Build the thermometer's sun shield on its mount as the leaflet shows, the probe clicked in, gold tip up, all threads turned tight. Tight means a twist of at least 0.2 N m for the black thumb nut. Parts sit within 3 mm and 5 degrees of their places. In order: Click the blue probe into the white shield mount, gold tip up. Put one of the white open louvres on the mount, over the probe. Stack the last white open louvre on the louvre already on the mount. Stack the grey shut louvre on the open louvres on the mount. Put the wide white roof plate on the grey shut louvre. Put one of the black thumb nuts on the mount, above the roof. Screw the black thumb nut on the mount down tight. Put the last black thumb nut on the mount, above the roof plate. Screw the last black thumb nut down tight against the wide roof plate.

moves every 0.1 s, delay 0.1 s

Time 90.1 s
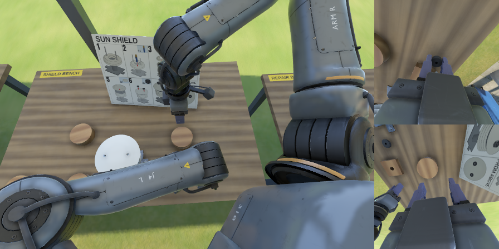C567 R493630314500600500492500600060e554539349 L512664263500600500533500406026e448566241

L492478502500493500500e491484494
L482470504500484500500e486469489
L472465507500474500500e483459483
L464465509500468500500e479462478
L460468510499466500500e479466475
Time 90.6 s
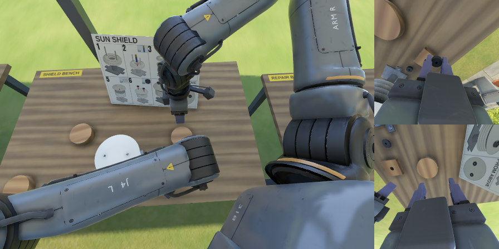C567 R493630314500600500492500600060e554539349 L502649265500600501561501421026e443554236

L459470510499466500500e480469473
L457472511500466500500e480479473
L456474511500466500500e483481474
L455476512500465500500e488478475
L454478512500466500500e489485478
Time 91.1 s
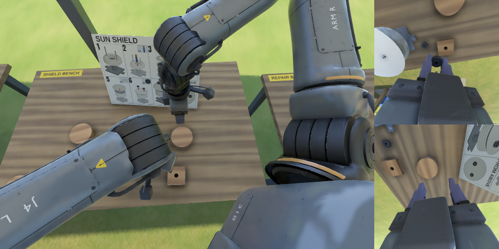C567 R493630314500600500492500600060e554539349 L478633271500600500597500476026e432539221

L453479512500467500500e488493481
L455483511500470501500e494490485
L459488510500475501500e499487488
L470495508500485500500e499494494
L481501505500494500500e498500498
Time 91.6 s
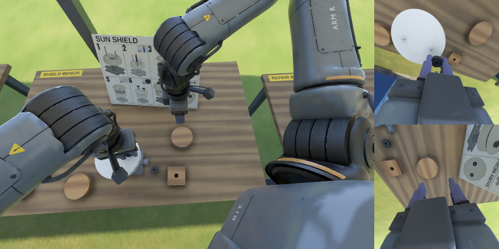C567 R493630314500600500492500600060e554539349 L453624276500600500595500531026e428532211

L491503502
hold
hold
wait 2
L501503500
L501506500
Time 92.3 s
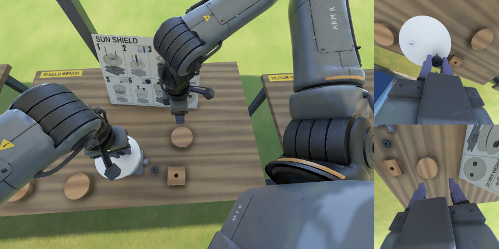C567 R493630314500600500492500600060e554539349 L450625277500600500594500533026e427532210

L501509500
L500510500
L500510500
L500510500
L500509500
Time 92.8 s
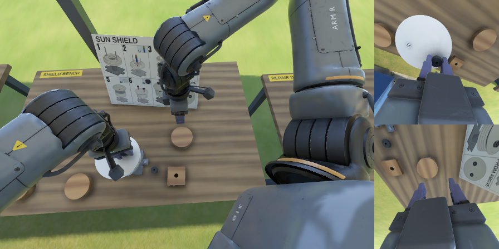C567 R493630314500600500492500600060e554539349 L450630277500600500594500533026e426535211

L500507500500503500500
L500504500500522500500
L500503501501542500500e506490500
L500502501501551500500
L501502501501553500500
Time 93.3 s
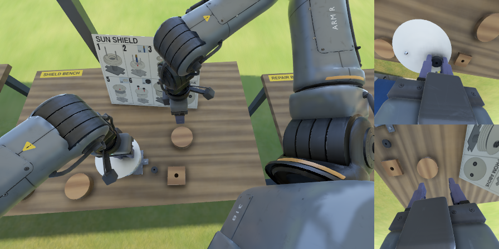C567 R493630314500600500492500600060e554539349 L450632277500600500600500501026e427534212

L501502501500553500500e509487502
L501502501500553500500
L502502501500553500500e511486502
L502502500500554500500
L502502500500553499500
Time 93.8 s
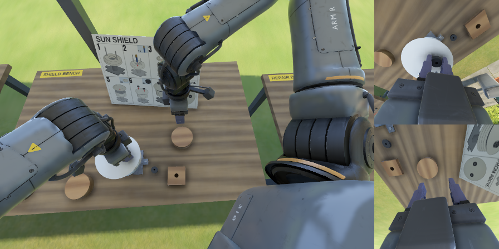C567 R493630314500600500492500600060e554539349 L450632277500600500554500416026e432527213

L502502500500553500500e513487503
L502502499500554500500
L502502499500553500500
L502502499500553500500e515488503
L502502499499553500500
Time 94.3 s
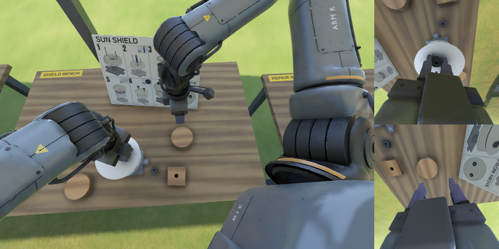C567 R493630314500600500492500600060e554539349 L450632277500600500458500409026e439520214

L502502498499553500500e508495502
L502502498500553500500
L502502498499554500500e501499501
L501502498499554500500e497502500
L501502497499553500500
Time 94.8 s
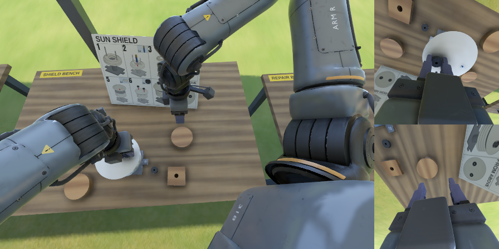C567 R493630314500600500492500600060e554539349 L450632277500600500401500488026e443516215

L501502497499553500500e501500500
L500502498499553500500e498501500
L500502498499553500500e500501501
L500502498500553500500e500501501
L499502498500553500500e499501500
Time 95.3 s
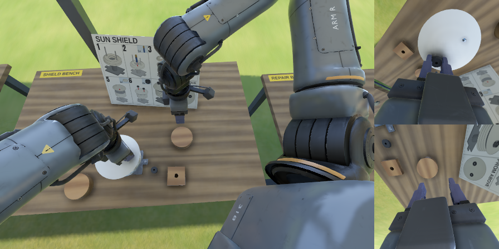C567 R493630314500600500492500600060e554539349 L450632277500600500437500578025e443516215

L499502498499553500500e499502501
L499502499500552501500
L499502499500553500500
L499502499500549500500
L499502500500530501500
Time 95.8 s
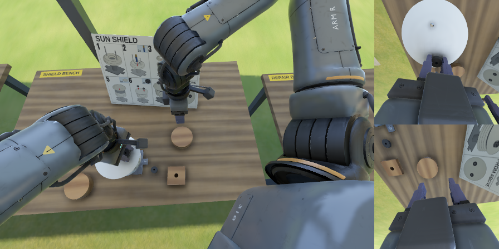C567 R493630314500600500492500600060e554539349 L450632277501600500532500595025e446514215

L499502500500511501500
hold
hold
L499502500500500500512
hold
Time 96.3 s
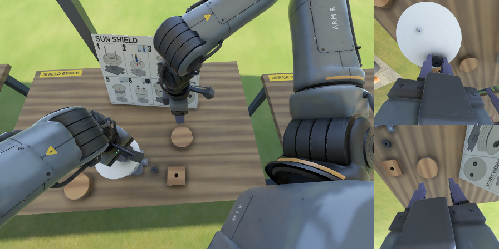C567 R493630314500600500492500600060e554539349 L450632277500600500557500583025e448513216

hold
hold
hold
hold
L500499500500496500500
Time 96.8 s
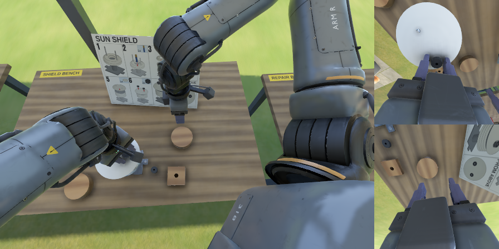C567 R493629314500600500492500600060e554539349 L450633277500600500556500583037e448513216

L500499500500475500500
L500500500500453500500
L500500500500444500500
L500500500500442500500
L500500500500442500500
